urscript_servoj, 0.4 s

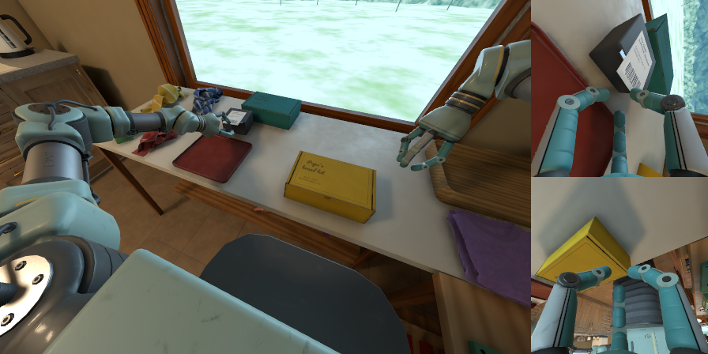R joints 103 23 -103 47 -103 130 -46, 579 -193 178, -32 22 -92, -87 -45 19, 28, tips 0 -22 147, 19 11 146, -19 11 146. L joints 95 66 -118 85 -111 14 31, 660 455 71, 81 -17 -57, 58 7 81, 35, tips 0 26 147, 21 -13 146, -22 -13 146. Torso joints 259. Base. Head 23 49. Camera 98 32 522, 60 26 -75, 39 -92 0
servoj([1.7892, 0.3940, -1.7992, 0.8214, -1.8007, 2.2647, -0.8035]) # right
rq_move(204) # right
set_thumb([0.000, -0.022, 0.147]) # right
set_index([0.019, 0.011, 0.146]) # right
set_middle([-0.019, 0.011, 0.146]) # right
servoj([1.6546, 1.1592, -2.0543, 1.4804, -1.9291, 0.2456, 0.5391]) # left
rq_move(192) # left
set_thumb([0.000, 0.026, 0.147]) # left
set_index([0.021, -0.013, 0.146]) # left
set_middle([-0.022, -0.013, 0.146]) # left
set_torso([0.259])
set_base([0.000, 0.000, 0.0000])
set_head([0.4013, 0.8483])

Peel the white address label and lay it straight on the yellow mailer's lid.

servoj([1.7895, 0.3909, -1.8037, 0.8110, -1.8013, 2.2686, -0.8139]) # right
rq_move(203) # right
set_thumb([0.000, -0.023, 0.147]) # right
set_index([0.020, 0.011, 0.147]) # right
set_middle([-0.018, 0.011, 0.146]) # right
servoj([1.6505, 1.1566, -2.0474, 1.4817, -1.9451, 0.2510, 0.5519]) # left
rq_move(191) # left
set_thumb([0.000, 0.026, 0.146]) # left
set_index([0.022, -0.013, 0.146]) # left
set_middle([-0.023, -0.013, 0.146]) # left
set_base([0.000, 0.000, -0.0001])
set_head([0.3999, 0.8482])
